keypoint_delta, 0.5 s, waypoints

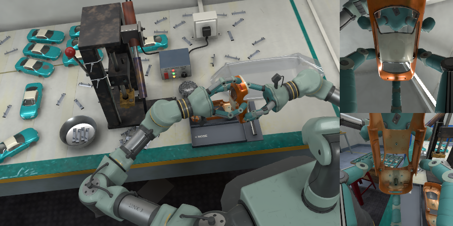R 119 1017 784, -94 7 -32, -25 50 83, 94, tips 0 -55 146, 48 27 146, -48 28 146. L 99 918 778, 95 1 32, -28 52 81, 72, tips 0 47 146, 40 -23 146, -34 -20 146. Base. Camera 1192, -9 79 61, 99 11 0

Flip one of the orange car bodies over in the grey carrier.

R512499504500499496498504503t500500500i500500500m500500500 L500500500504491488496507512t500482497i478518493m517509495 B500500500
